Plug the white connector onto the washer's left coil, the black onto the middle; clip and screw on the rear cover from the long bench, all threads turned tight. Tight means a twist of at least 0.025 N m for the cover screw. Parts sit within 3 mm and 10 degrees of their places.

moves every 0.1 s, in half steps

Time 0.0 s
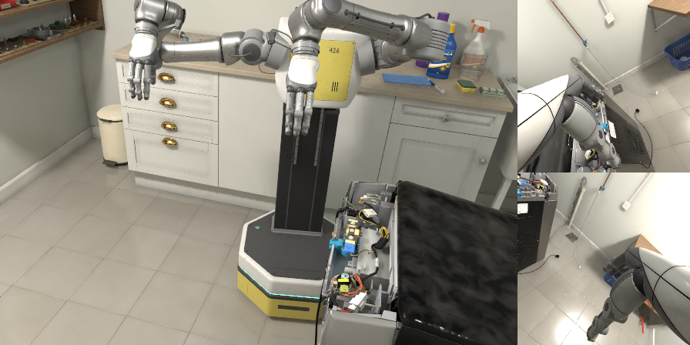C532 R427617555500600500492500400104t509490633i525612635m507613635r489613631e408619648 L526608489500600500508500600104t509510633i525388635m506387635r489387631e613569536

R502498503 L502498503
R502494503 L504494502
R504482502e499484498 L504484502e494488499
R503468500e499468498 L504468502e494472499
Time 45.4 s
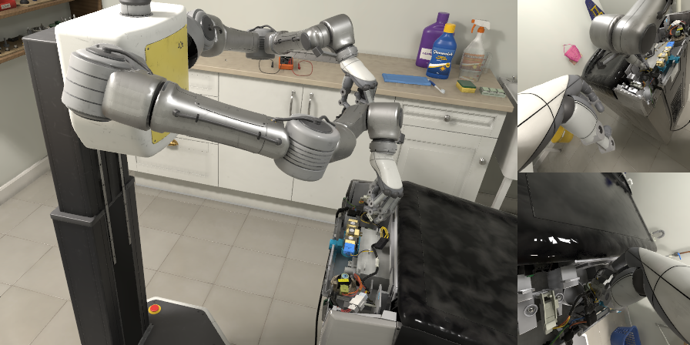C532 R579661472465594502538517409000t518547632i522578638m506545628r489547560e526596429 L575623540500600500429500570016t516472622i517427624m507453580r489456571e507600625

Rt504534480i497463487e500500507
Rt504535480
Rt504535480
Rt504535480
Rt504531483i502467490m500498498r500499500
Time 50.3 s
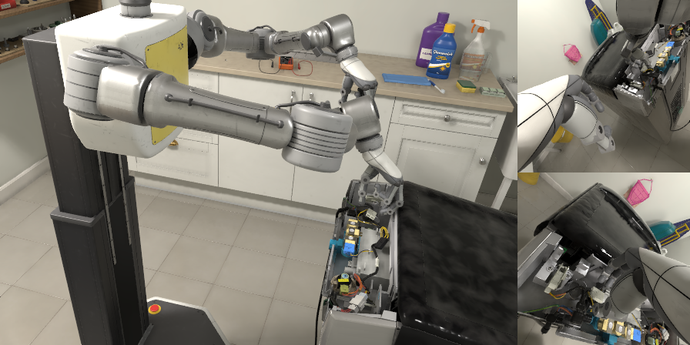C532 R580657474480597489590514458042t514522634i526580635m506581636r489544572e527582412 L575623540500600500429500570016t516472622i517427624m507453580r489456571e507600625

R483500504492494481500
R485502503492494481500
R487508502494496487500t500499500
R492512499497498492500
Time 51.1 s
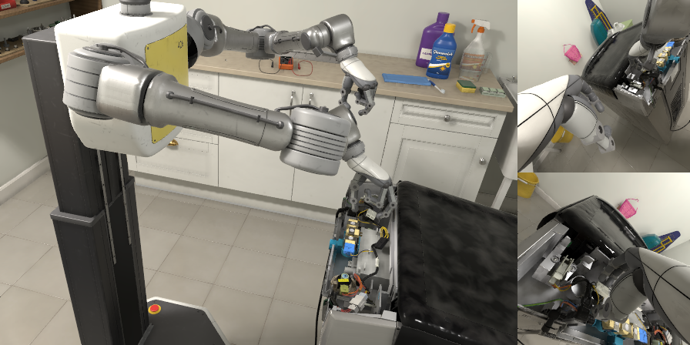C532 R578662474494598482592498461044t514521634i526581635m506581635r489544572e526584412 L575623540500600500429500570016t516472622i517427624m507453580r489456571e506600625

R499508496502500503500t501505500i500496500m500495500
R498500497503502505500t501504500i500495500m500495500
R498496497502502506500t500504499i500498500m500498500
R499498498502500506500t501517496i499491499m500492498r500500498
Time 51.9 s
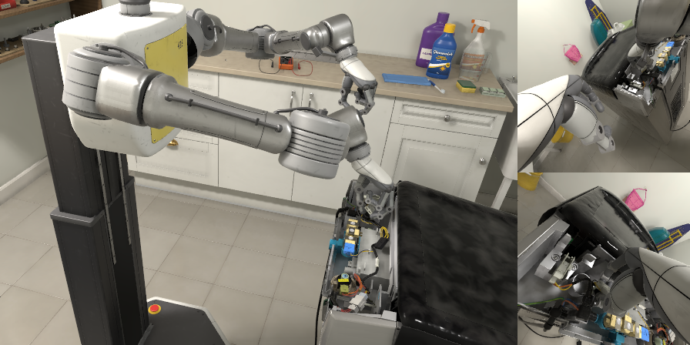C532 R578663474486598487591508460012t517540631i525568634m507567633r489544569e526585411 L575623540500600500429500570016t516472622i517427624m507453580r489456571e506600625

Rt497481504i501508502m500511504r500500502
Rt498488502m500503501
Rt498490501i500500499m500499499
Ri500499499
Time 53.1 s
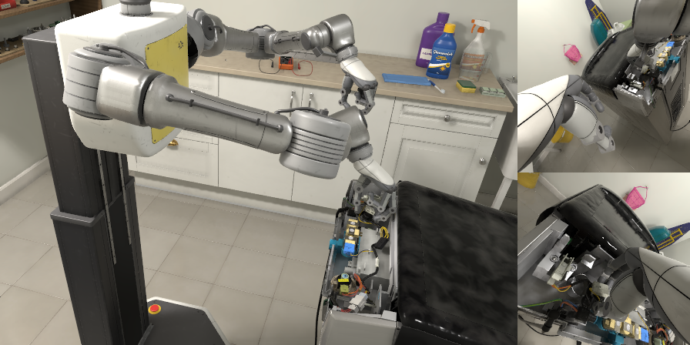C532 R578663473485598486591508459034t514525634i526575635m507574635r489543571e526585412 L575623540500600500429500570016t516472622i517427624m507453580r489456571e506600625

R506498501500488507500t499497500
R507500503498480514500t500498501
R508502504497478517500t500499501m501503501e505486514
R508504504499478516500t500500501m502505501
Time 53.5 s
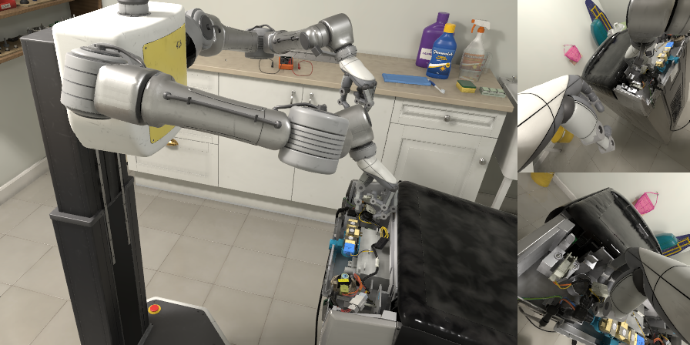C532 R579662473480597483594514469032t514524634i526575635m505569634r489543571e527583413 L575623540500600500429500570016t516472622i517427624m507453580r489456571e506600625

Rm502507501
R504506499500494507500t500501500m502510501
Rm503512502
Rt500502499m503513502
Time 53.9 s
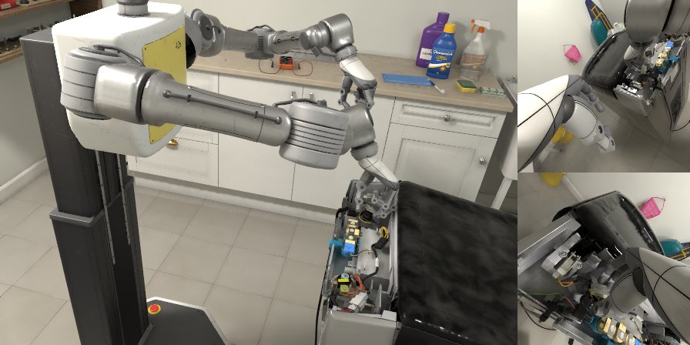C532 R579662474479596481595516474030t514525635i526575635m506567634r489543571e527582413 L575623540500600500429500570016t516472622i517427624m507453580r489456571e507600625

Rm503515502
Rt500502500m503515502
Rt500502500m503516502
Rm504516501
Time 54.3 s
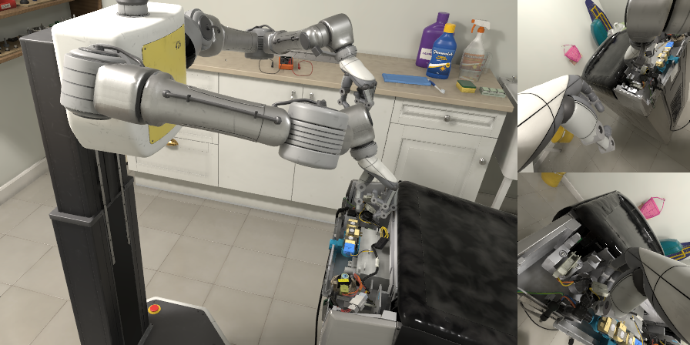C532 R579662474479596481595515474030t515526634i526575635m506570635r489543571e527582413 L575623540500600500429500570016t516472622i517427624m507453580r489456571e507600625

Rm504517501
hold
R505502497t500501500m504517501
R504496495501498504500m503517501
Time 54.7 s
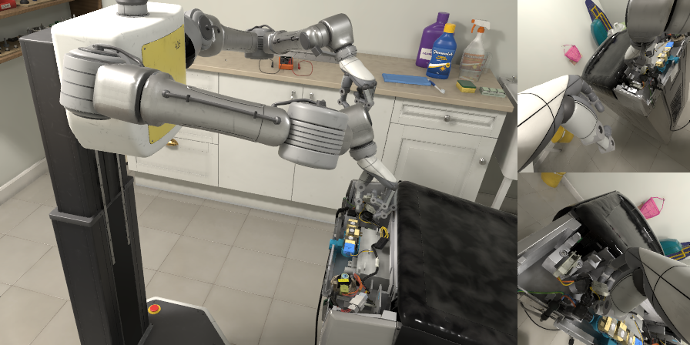C532 R578662474479596481595515474031t515527634i526575635m507573635r489543571e527582413 L575623540500600500429500570016t516472622i517427624m507453580r489456571e507600625

R501490494500500503500m503516501
R497484492500500503500m502513500
R495472493m501511500
R492466496m501507500
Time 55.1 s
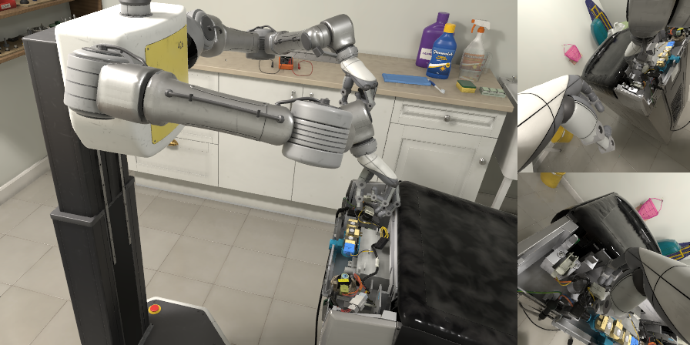C532 R578659474480596481595515474036t515528634i526575635m510585636r489543571e527580411 L576623540500600500429500570016t516472622i517427624m507453580r489456571e507600625

R492466499501500502500m500501500
R493470500t500499500m497491500
R494482499m497488500
Rm497490500
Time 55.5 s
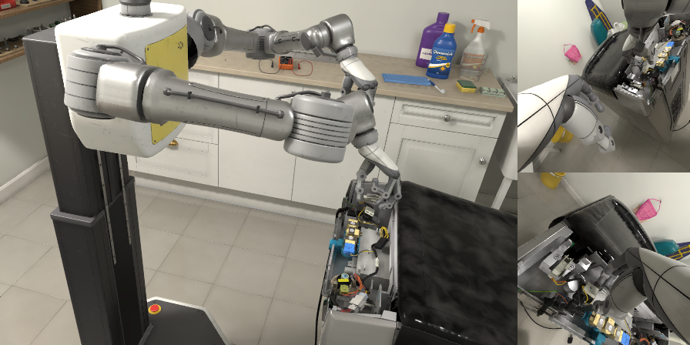C532 R577653473479596481595515474034t515527634i526575635m508580636r489543571e527577410 L575623540500600500429500570016t516472622i517427624m507453580r489456571e507600625

hold
hold
R496500501499500498500t500498500i500502501m500501500
R495502503498502497500t499494500i500505501m500505500
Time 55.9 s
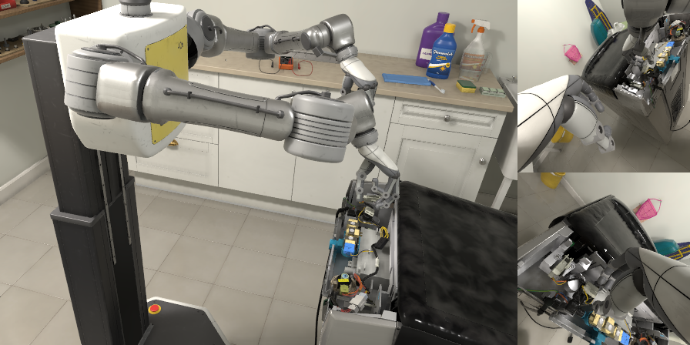C532 R577654474479596481595515474032t515527634i526575635m507575636r489543571e527577410 L575623540500600500429500570016t516472622i517427624m507453580r489456571e507600625

R495502503496504498500t499491500i500509500m500509500
R495502503496504498500t498489500i500510500m500511500
R495504503498504497500t498489500i500511500m500511500
R495504503498504497500t498489500i500511500m500510500
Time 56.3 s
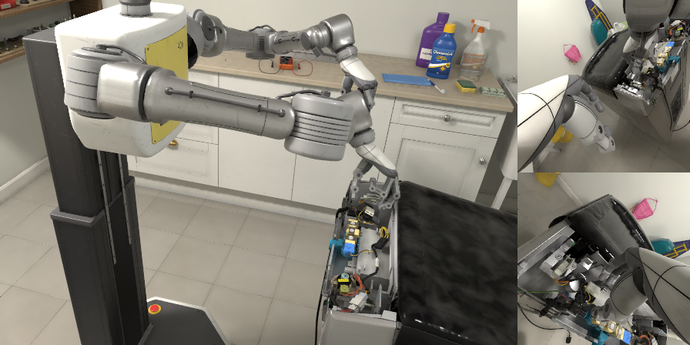C532 R577654475481596479595513471055t513515634i526586636m507587636r489543571e527578413 L575623540500600500429500570016t516472622i517427624m507453580r489456571e506600625

R495504503497504495500
R495502503
R495502503496502498500
R495504503496504498500
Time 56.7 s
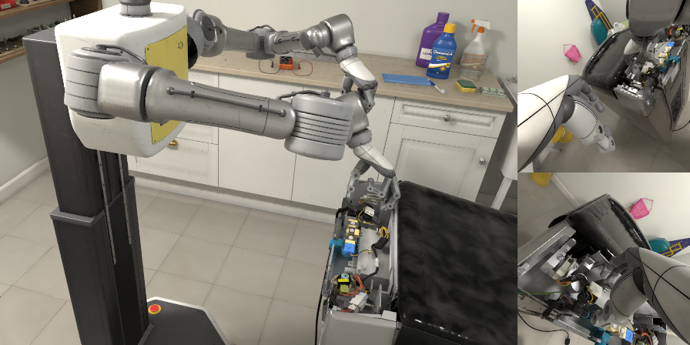C532 R576655476482596477594510468070t512508634i526594636m507593636r489543571e528579415 L575623540500600500429500570016t516472622i517427624m507453580r489456571e507600625

R496504505497504495500
R496504505497504495500
R493504505496504498500
R492504503496504498500e501500516
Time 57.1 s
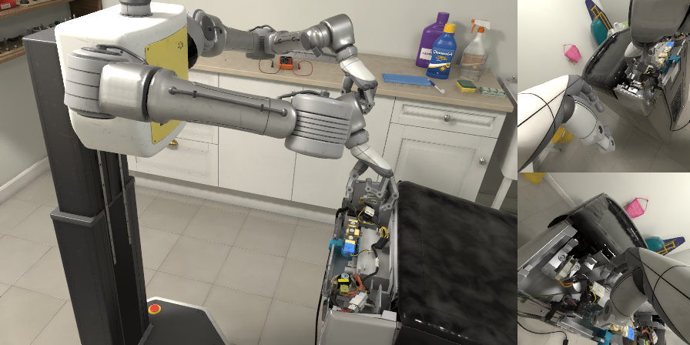C532 R576657477484596475593507465070t512508634i526594636m507593636r489543571e528580418 L575623540500600500429500570016t516472622i517427624m507453580r489456571e507600625

R494506502498502497500e501498512
R494510499498502497500
R495514496
R495518493
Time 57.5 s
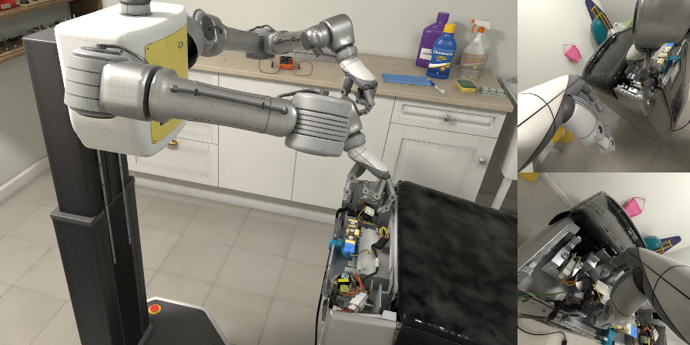C532 R575659477485595474593504464070t512508634i526594636m507593636r489543571e528580420 L575623540500600500429500570016t516472622i517427624m507453580r489456571e506600625

R494518492
R495516493
hold
R496500498
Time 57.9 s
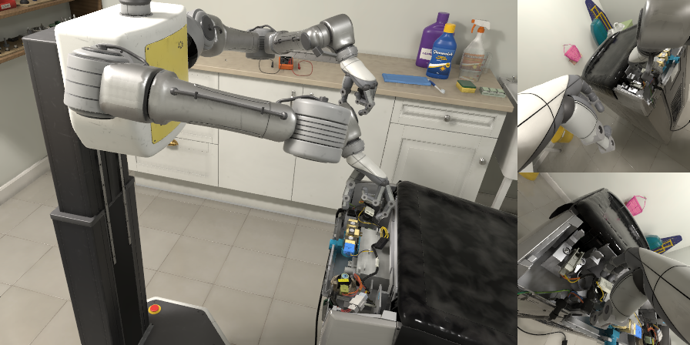C532 R575663476485595474593504464070t512508634i526594636m507593636r489543571e528583419 L575623540500600500429500570016t516472622i517427624m507453580r489456571e506600625

hold
hold
R499498498500502500500i500499500m500498500
R500498497t501503500i500496500m500495500
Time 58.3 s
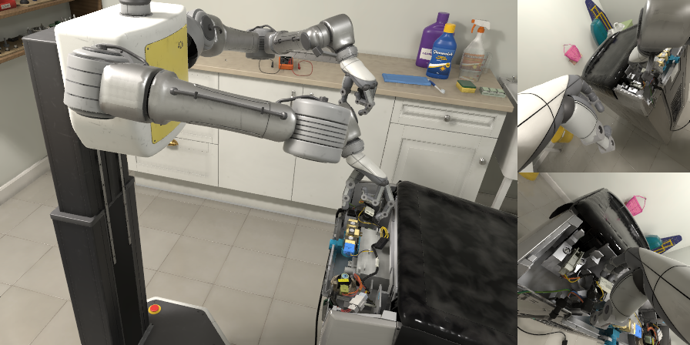C532 R575663476485595474593504463070t512508634i526594636m507593636r489543571e528583419 L575623540500600500429500570016t516472622i517427624m507453580r489456571e506600625

R500498497501504502500t501507500i500492500m500491500
R500496497501504502500t502510500i500490500m500490500
R502496499500504503500t502510500i500489500m500489500
R502496499498504501500t502510500i500495500m500494500
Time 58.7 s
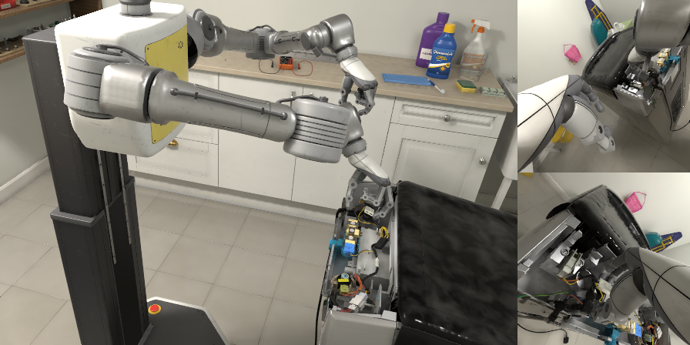C532 R576662476483595474592506461050t513517634i526583636m507582636r489543571e528583420 L575623540500600500429500570016t516472622i517427624m507453580r489456571e506600625

R500498497500504500500t501504500i500495500m500495500
R500498497500504500500t501503500i500496500
R501498494501506502500t500503499i500497499m500497499
R502496496t501516496i499492498m500491497r500500498
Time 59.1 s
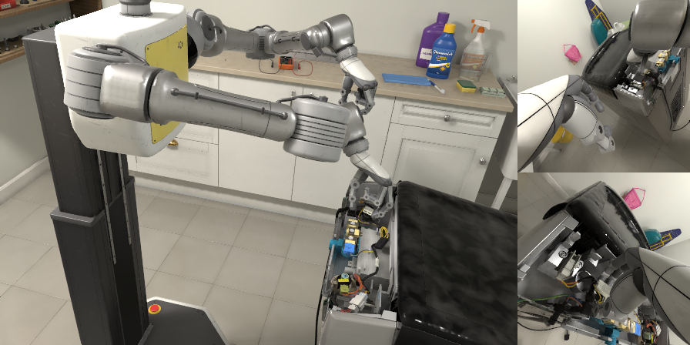C532 R576662476481595475590507458040t514522634i526578635m507577636r489543571e528583421 L575623540500600500429500570016t516472622i517427624m507453580r489456571e506600625

R502496496498504501500t503528493i499487497m500486495r500500497
R500496497498504501500t502527492i499487497m500487495r500500497
R500498497500504500500t498491502i501504501m500507502r500500502
R502498496501504502500t498493503i500502501m500504503
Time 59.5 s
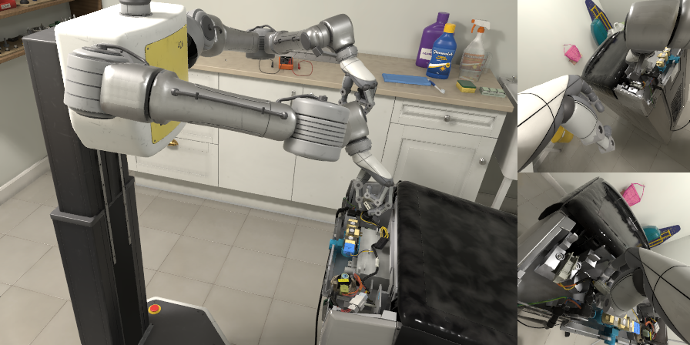C532 R577662475480595475589507455013t517539631i525571634m507566632r489543569e528583422 L575623540500600500429500570016t516472622i517427624m507453580r489456571e506600625

R502498496500504503500t499508498i499495499m500497500r500501500
R502498496498504501500t503531489i498484496m499484495r500500497
R500498497500504500500t503533487i498483495m499484494r500500497
R500500497500504500500t501520493i499488497m500491497r500500497
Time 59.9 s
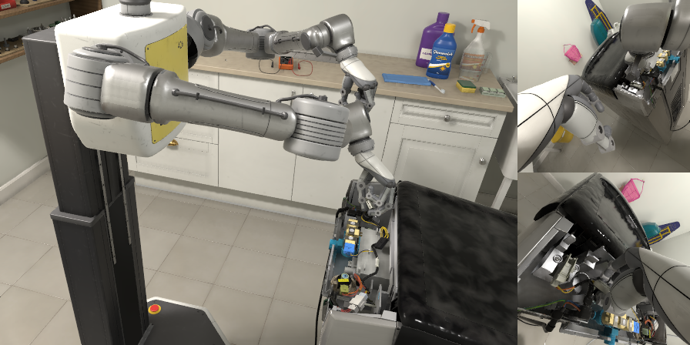C532 R578662475478594476587508452000t518547629i525566633m506558630r489544568e528583423 L575623540500600500429500570016t516472622i517427624m507453580r489456571e507600625

R499500496500504500500t499505499i500495499m500500502r500500497
R501500494t498500501i500497500m501505504
R501502494500502500500t498497502r500501497
R499502496500502500500t498496502i500498500m500503502r500501497
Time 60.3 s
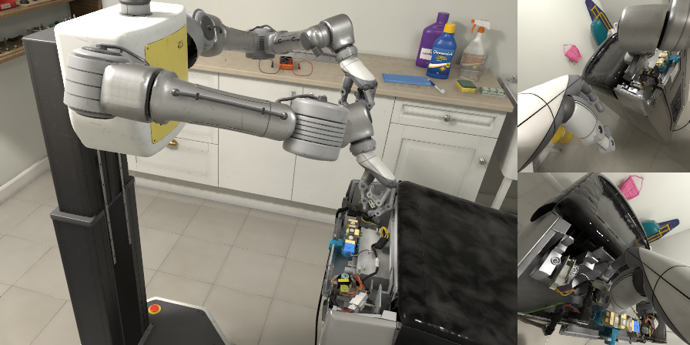C532 R579662475477594476586508450002t518545631i525566634m507560633r489544565e528584423 L575623540500600500429500570016t516472622i517427624m507453580r489456571e507600625

Rt499496501i500498500
Rt499497501i500499500m500502501r500501499
Rt499498501m500503502r500500501
Ri500499500r500500502
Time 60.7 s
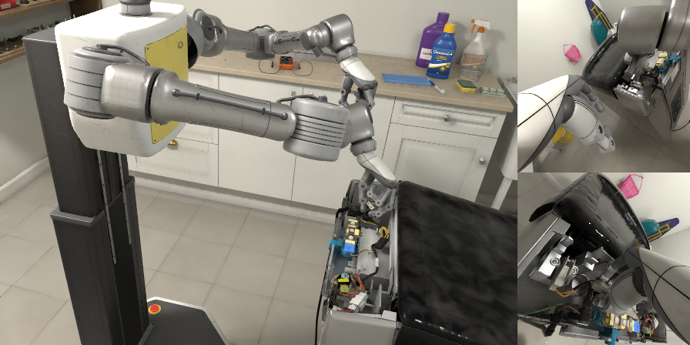C532 R579662474477594476586508450009t517538633i525567635m506560633r489545563e528584423 L575623540500600500429500570016t516472622i517427624m507453580r489456571e507600625

Rt500499500r500499503
Rr500499503
R493498497i500499500r500499503
R488496496t500500501
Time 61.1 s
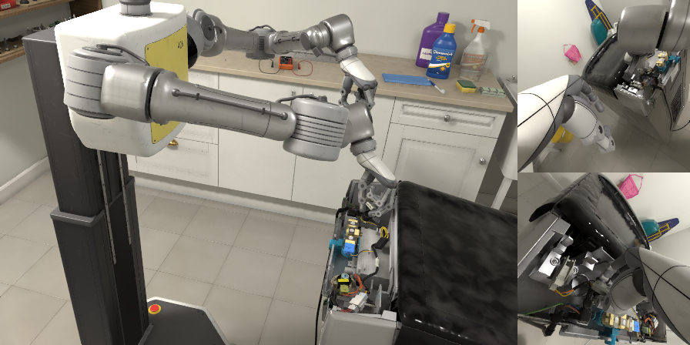C532 R578662474477594476586508450012t516536633i525567635m506561634r489544566e528584423 L575623540500600500429500570016t516472622i517427624m507453580r489456571e507600625

R486494498t499497501i500502501m501506502r500500502
R489496498t498491500i500507500m501511501r500500503
Rt498488500i500509500m500514501r500500504
Ri500509500m500511500
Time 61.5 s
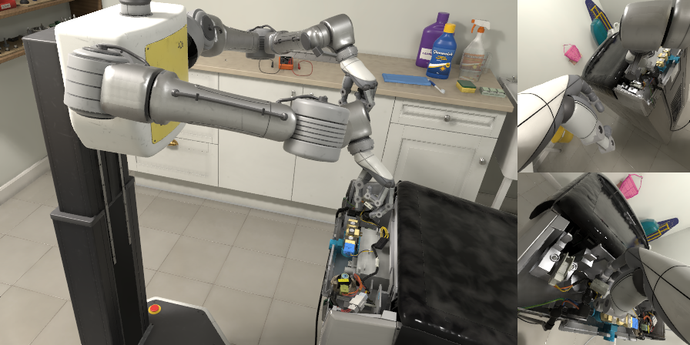C532 R577661474477594476586508450028t515529634i526573635m507572635r489544570e528583422 L575623540500600500429500570016t516472622i517427624m507453580r489456571e506600625

R497496500i500506500
Ri500502500
hold
hold
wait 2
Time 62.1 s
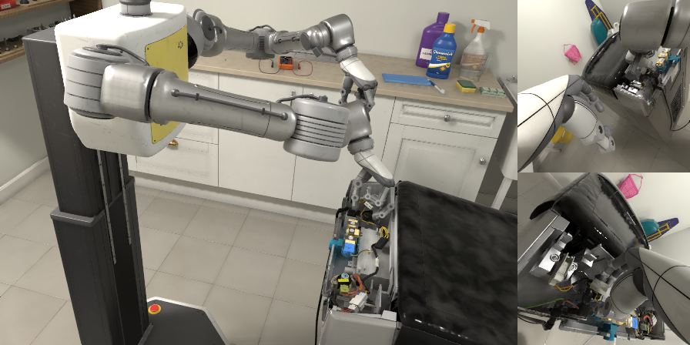C532 R577661474477594476586509450039t514523634i526578636m507578635r489544571e528583422 L575623540500600500429500570016t516472622i517427624m507453580r489456571e506600625

R496492498
R496484498
R497474500
R496464498e504476502
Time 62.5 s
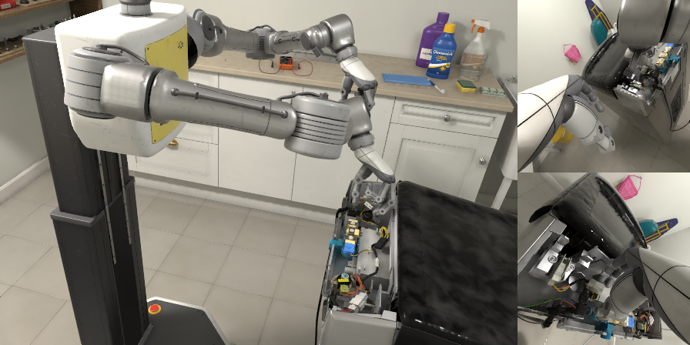C532 R577658475477594476586509450039t514523634i526578636m507578635r489544571e528582422 L575623540500600500429500570016t516472622i517427624m507453580r489456571e506600625

R490458497
R483456497
R480456499
R480462499500502503500
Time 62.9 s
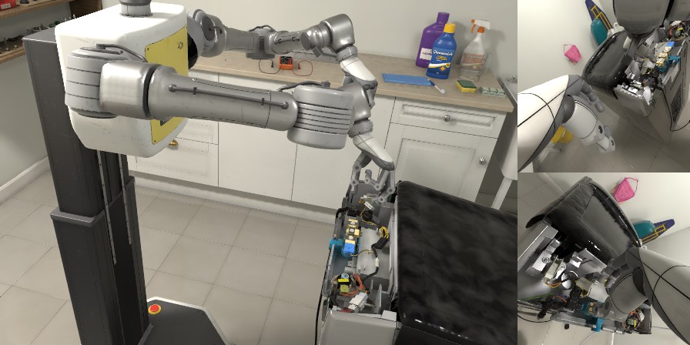C532 R574649474477594476586508450039t514523634i526578636m507578635r489544571e528576419 L575623540500600500429500570016t516472622i517427624m507453580r489456571e507600625

R486478500
R494490499
R497498500500500500500
hold
R496498498
Rt499496501i499505501m499496498
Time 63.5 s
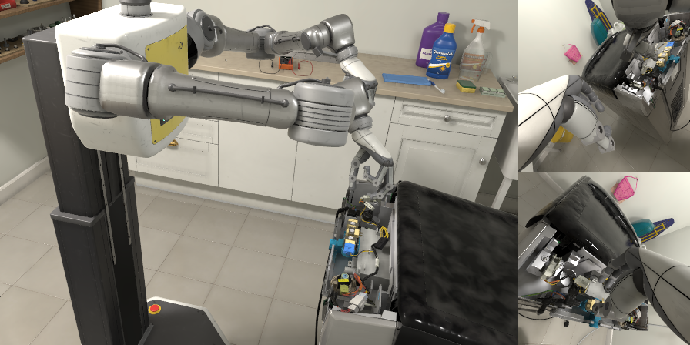C532 R573647474476594476586509449039t514523634i526578636m507578635r489544571e529575419 L575623540500600500429500570016t516472622i517427624m507453580r489456571e507600625

Rt498486502i497516502m498482486
Rt496475500i494526500m499471466
Rt496472498i493526498m501474457
Rt497479497i494518497m501487464
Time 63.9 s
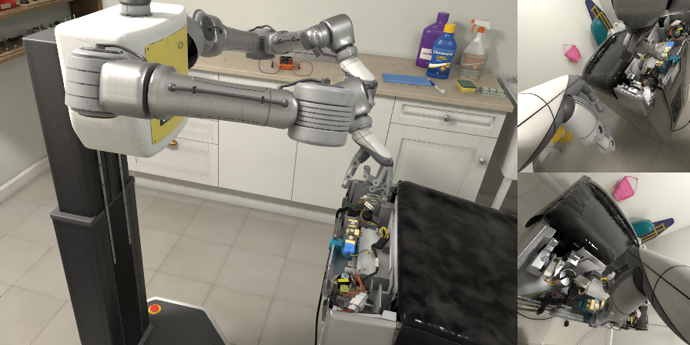C532 R573647474476594476586509449060t510500635i520604636m506549603r489544571e529575419 L575623540500600500429500570016t516472622i517427624m507453580r489456571e507600625

Rm501497481
Rm500499492
Rm500501495
hold
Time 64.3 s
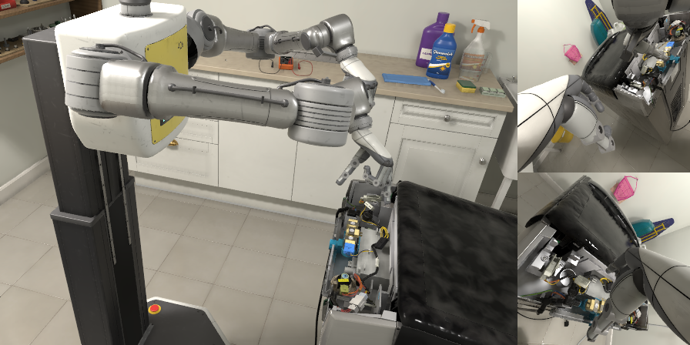C532 R573647474476594476586509449073t509490633i517612634m506546583r489544571e529575419 L575623540500600500429500570016t516472622i517427624m507453580r489456571e507600625

Ri501500500m500501502
Ri504500500m499504522
Ri507501500m499528546
Ri507502500m500554548
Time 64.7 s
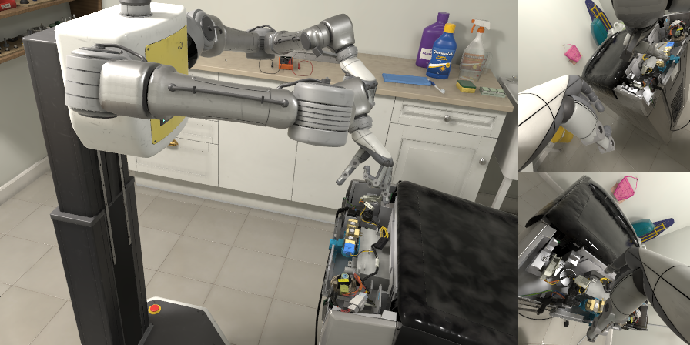C532 R573647474476594476586509449074t509489633i521609636m505551605r489544571e529575419 L575623540500600500429500570016t516472622i517427624m507453580r489456571e507600625

Ri505504499m501559530
Rm501538508
Rm501518500
hold
